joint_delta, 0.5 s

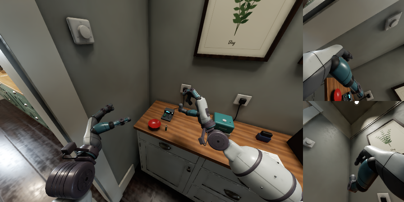R joints 1 48 9 132 87 22 -19, 596 -330 315, 91 42 -4, 18 -29 94, 25, tips 24 27 133, 25 90 135, 8 54 93. L joints 21 0 -12 143 15 -51 85, 585 9 310, 49 -87 8, -87 -49 4, 119, tips 21 13 152, 30 -130 154, 6 -130 154. Torso joints 491. Camera 194 -28 608, 80 -26 -54, -31 -95 0

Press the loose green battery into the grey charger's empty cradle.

R579560399500216329506501t500500500i500500500m500500500 L501500500501500499500500
